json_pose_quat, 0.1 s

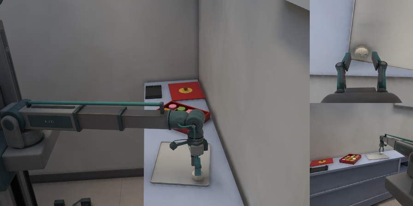R 824 -244 61, 0 0 -100, -7 100 0, 57. Base. Camera 671 -1398 938, 0 90 -44, 100 -3 -6
{"arm": {"position": [0.824, -0.244, 0.061], "rotation": [0.001, -0.034, 0.999, -0.002], "gripper": 0.057}, "base": [0.000, 0.000, 0.000]}

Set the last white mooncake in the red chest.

{"arm": {"position": [0.825, -0.244, 0.044]}}
